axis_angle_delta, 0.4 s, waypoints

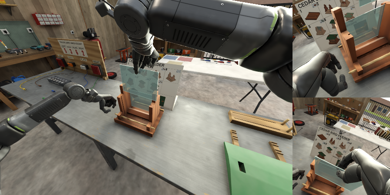R 505 132 336, 14 31 -94, 96 -27 5, 0, tips 16 41 124, 23 54 125, 7 53 125, -11 43 56, -22 42 50. L 521 316 68, -8 -30 -95, -97 25 0, 8, tips 18 -30 106, 18 -63 108, 7 -43 74, -10 -40 66, -22 -39 59. Base. Head 11 31. Camera 132 21 492, 78 16 -60, 19 -98 -2

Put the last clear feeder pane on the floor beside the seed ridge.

right position: 1.2 2.6 -3.1; rotation: 0.80 -0.52 -0.29 1.0; thumb: 0.2 1.6 -0.6; index: -0.1 -0.8 -0.3; middle: -0.1 -0.9 -0.5; ring: 0.0 0.0 0.0; little: 0.0 0.0 0.0
left position: 0.0 -0.1 0.0; gripper: 0.8; index: 0.0 0.0 0.0; middle: 0.0 0.0 0.0; ring: 0.0 0.0 0.0; little: 0.0 0.0 0.0
base: 0.0 0.0 0.0
